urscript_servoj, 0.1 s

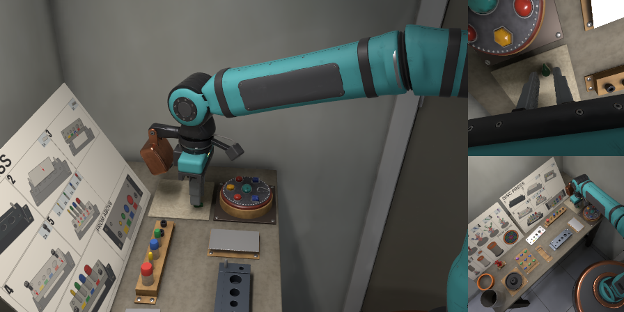R joints 3 0 111 0 69 -12, 637 -27 34, 0 0 -100, -15 99 0, 23. Camera 331 665 619, 26 -80 -54, -94 -33 3
servoj([0.0481, 0.0003, 1.9376, 0.0031, 1.2002, -0.2036])
rq_move(202)

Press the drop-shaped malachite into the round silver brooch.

servoj([0.0494, 0.0016, 1.9400, 0.0051, 1.1948, -0.2050])
